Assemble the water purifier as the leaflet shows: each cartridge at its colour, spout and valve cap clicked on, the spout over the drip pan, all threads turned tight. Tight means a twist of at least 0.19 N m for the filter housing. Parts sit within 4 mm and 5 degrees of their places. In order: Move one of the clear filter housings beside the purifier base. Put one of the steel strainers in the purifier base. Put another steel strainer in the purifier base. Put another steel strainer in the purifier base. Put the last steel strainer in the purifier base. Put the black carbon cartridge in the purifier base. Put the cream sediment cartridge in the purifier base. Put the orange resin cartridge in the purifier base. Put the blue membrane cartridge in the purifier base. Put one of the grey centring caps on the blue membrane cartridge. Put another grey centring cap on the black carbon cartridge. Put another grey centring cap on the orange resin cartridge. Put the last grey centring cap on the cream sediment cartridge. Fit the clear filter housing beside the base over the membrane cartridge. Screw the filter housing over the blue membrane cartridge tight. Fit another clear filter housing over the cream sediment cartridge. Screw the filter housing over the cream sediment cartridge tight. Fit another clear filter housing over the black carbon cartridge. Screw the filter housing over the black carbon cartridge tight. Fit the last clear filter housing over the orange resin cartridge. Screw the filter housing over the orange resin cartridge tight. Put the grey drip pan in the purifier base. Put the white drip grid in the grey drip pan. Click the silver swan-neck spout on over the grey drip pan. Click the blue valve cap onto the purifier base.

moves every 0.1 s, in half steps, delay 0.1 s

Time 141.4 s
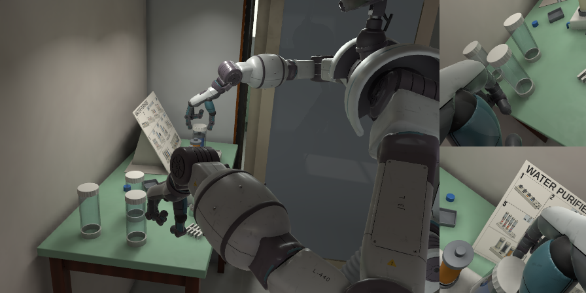C521 R491618616502600500400502493040t521517653i521599655m509555589e624555656 L478635445500600500574500433018t524469633i525414636m509446593e563600337

R499500502497430500500m500500504e492498501
R500502500497430500500
R498500499497426500500
R500500500498422499500
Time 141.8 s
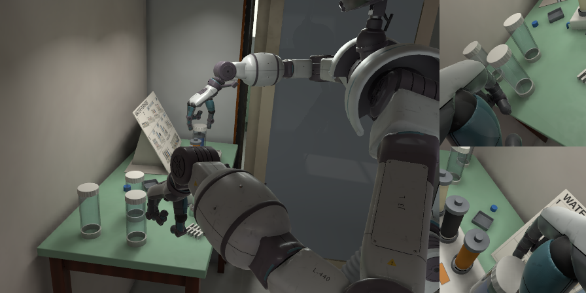C521 R491618616501600500416501445039t521517653i521599655m509554593e621557656 L478635446500600500574500433018t524469633i525414636m509446593e563600337

R500500500498416499500
R500500500498406499500i500499500
R500502497498398496500
R498500499500392497500e386544472
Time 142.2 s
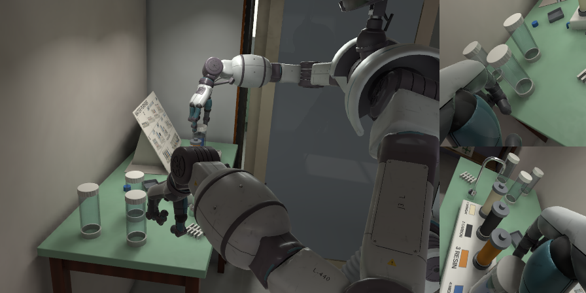C521 R491618617500600501466501406039t521517653i521598655m509555593e606566653 L478634446500600500574500433018t524469633i525414636m509446593e563600337

R498500499501390496500
R498500499503390497500
R500500497501394496500e397516463
R501498498501430496500
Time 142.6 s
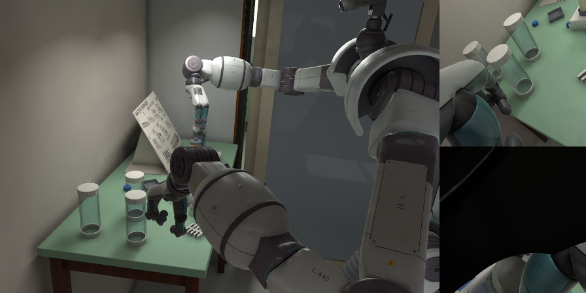C521 R491618616499600500541501409039t521517653i521598655m509555593e585572646 L478635446500600499574500433018t524469633i525414636m509446593e563600337

R500496500504470495500
hold
R501500498
hold
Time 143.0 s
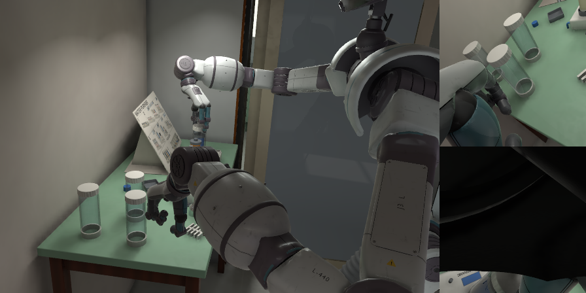C521 R491617617501600502553501415039t521517653i521598655m509555593e581572645 L478634446500600500574500433018t524469633i525414636m509446593e563600337

hold
hold
R500502500
hold
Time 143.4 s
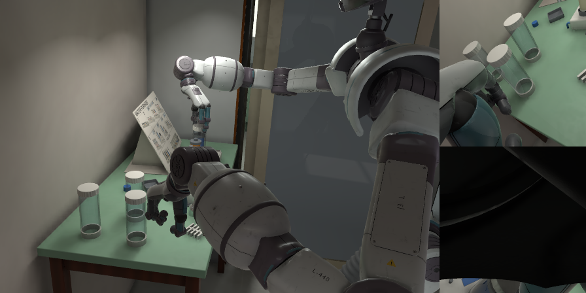C521 R491618616501600502553501415039t521517653i521598655m509555593e581572645 L478635445500600500574500433018t524469633i525414636m509446593e563600337

hold
hold
R500498500497504500500t500503500i500496500
R500498500497508500500t500505500i500495500
R502498501499514502500i500495500
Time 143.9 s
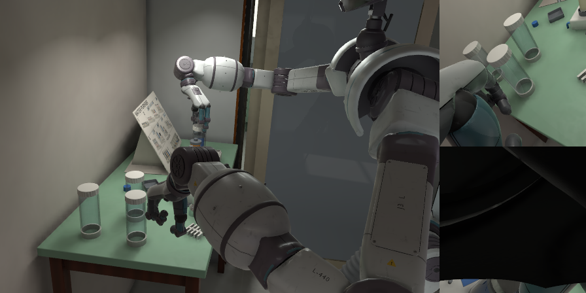C521 R491618616501600501550500413036t521519653i521596655m509555593e581572645 L478635445500600500574500433018t524469633i525414636m509446593e563600337

R502500501499526502500t500501500i500498500
R500500500499556502500t502511498i502488498m500500498
R500500500500586500500t503522496i503478496m500499496
R502500501500602500500t503530494i504471493e603474534
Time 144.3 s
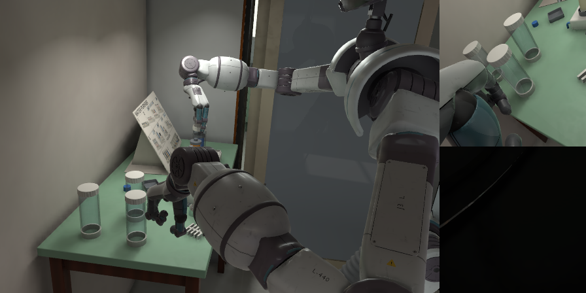C521 R491618616502600501516501401033t521520653i522593655m509554591e591571648 L478635445500600500574500433018t524469633i525414636m509446593e563600337

R502500501499606502500m500500496
R502498501499606504500t503531494i504470493m500500496
R502498501499604504500m500500496
R502498501499596504500t504531493m500500496
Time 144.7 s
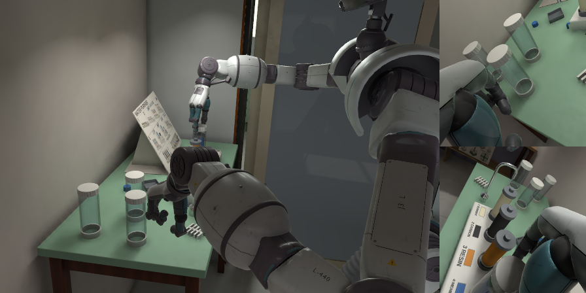C521 R491618616502600501444502417032t520521653i522593654m509554586e611564654 L478635446500600500574500433018t524469633i525414636m509446593e563600337

R503498500499586504500
R503498500499578504500t504530493m500500496
R501500498500574503500
R501498498500572503500m500500497
